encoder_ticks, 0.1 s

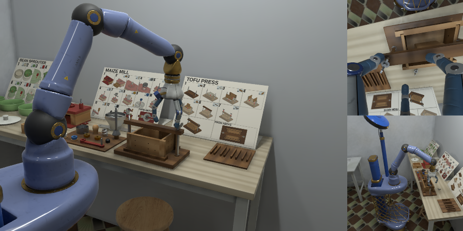R joints -2 23 -25 95 11 64 -83, 505 -138 1010, 1 0 -100, 54 84 1, 94, tips 0 -55 147, 48 28 147, -47 28 147. Torso joints 511. Base. Camera -423 -722 1363, 81 50 -29, 53 -84 4
2030,2311,1769,3123,2170,2779,1101,94,0,-55,147,48,28,147,-47,28,147,511,0,0,2048

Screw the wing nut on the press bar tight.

2012,2307,1774,3127,2166,2778,1125,95,0,-55,147,48,27,147,-48,27,147,511,0,0,2048
